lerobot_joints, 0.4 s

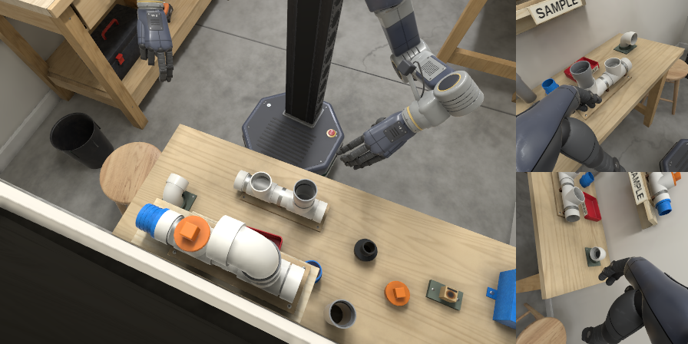R joints 65 58 -67 128 58 -88 -11, 421 -194 234, 26 -22 -94, 64 77 0, 76, tips 15 1 124, 24 92 126, 6 92 125, -10 41 66, -21 39 60. L joints 96 35 -54 105 78 -105 -21, 342 345 163, -14 -40 -91, -94 33 0, 96, tips 15 12 123, 21 -106 124, 4 -106 125, -13 -107 122, -28 -104 102. Torso joints 600. Base. Camera 793 374 884, -32 -26 -91, -51 86 -6
{"right_j1.pos": 65.1, "right_j2.pos": 57.8, "right_j3.pos": -67.0, "right_j4.pos": 127.9, "right_j5.pos": 58.2, "right_j6.pos": -87.8, "right_j7.pos": -10.7, "right_grip.pos": 79, "right_thumb_x.pos": 14.6, "right_thumb_y.pos": 1.1, "right_thumb_z.pos": 124.3, "right_index_x.pos": 23.8, "right_index_y.pos": 92.1, "right_index_z.pos": 125.7, "right_middle_x.pos": 6.0, "right_middle_y.pos": 92.3, "right_middle_z.pos": 125.4, "right_ring_x.pos": -9.7, "right_ring_y.pos": 40.7, "right_ring_z.pos": 65.5, "right_little_x.pos": -21.1, "right_little_y.pos": 38.7, "right_little_z.pos": 59.9, "left_j1.pos": 96.2, "left_j2.pos": 35.5, "left_j3.pos": -53.9, "left_j4.pos": 104.7, "left_j5.pos": 78.0, "left_j6.pos": -104.9, "left_j7.pos": -20.7, "left_grip.pos": 100, "left_thumb_x.pos": 15.0, "left_thumb_y.pos": 12.0, "left_thumb_z.pos": 123.1, "left_index_x.pos": 21.1, "left_index_y.pos": -105.6, "left_index_z.pos": 124.2, "left_middle_x.pos": 4.0, "left_middle_y.pos": -106.2, "left_middle_z.pos": 125.3, "left_ring_x.pos": -12.6, "left_ring_y.pos": -106.9, "left_ring_z.pos": 121.5, "left_little_x.pos": -28.2, "left_little_y.pos": -104.4, "left_little_z.pos": 102.2, "t1.pos": 600.2, "forward.pos": 0.0, "left.pos": 0.0, "turn_left.pos": 0.0}

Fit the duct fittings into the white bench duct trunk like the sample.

{"right_j1.pos": 64.3, "right_j2.pos": 58.0, "right_j3.pos": -67.1, "right_j4.pos": 127.4, "right_j5.pos": 57.8, "right_j6.pos": -87.7, "right_j7.pos": -10.3, "right_grip.pos": 79, "right_thumb_x.pos": 14.6, "right_thumb_y.pos": 0.3, "right_thumb_z.pos": 124.5, "right_index_x.pos": 23.7, "right_index_y.pos": 92.8, "right_index_z.pos": 125.6, "right_middle_x.pos": 6.0, "right_middle_y.pos": 92.5, "right_middle_z.pos": 125.4, "right_ring_x.pos": -9.7, "right_ring_y.pos": 40.7, "right_ring_z.pos": 64.7, "right_little_x.pos": -21.3, "right_little_y.pos": 39.1, "right_little_z.pos": 59.7, "left_j1.pos": 95.9, "left_j2.pos": 35.7, "left_j3.pos": -53.9, "left_j4.pos": 104.0, "left_j5.pos": 77.9, "left_j6.pos": -104.6, "left_j7.pos": -20.9, "left_grip.pos": 100, "left_thumb_x.pos": 15.0, "left_thumb_y.pos": 11.9, "left_thumb_z.pos": 123.1, "left_index_x.pos": 21.1, "left_index_y.pos": -105.6, "left_index_z.pos": 124.2, "left_middle_x.pos": 4.0, "left_middle_y.pos": -106.2, "left_middle_z.pos": 125.3, "left_ring_x.pos": -12.6, "left_ring_y.pos": -106.9, "left_ring_z.pos": 121.5, "left_little_x.pos": -28.2, "left_little_y.pos": -104.4, "left_little_z.pos": 102.2, "t1.pos": 600.2, "forward.pos": 6.2, "left.pos": 6.7, "turn_left.pos": 0.4}
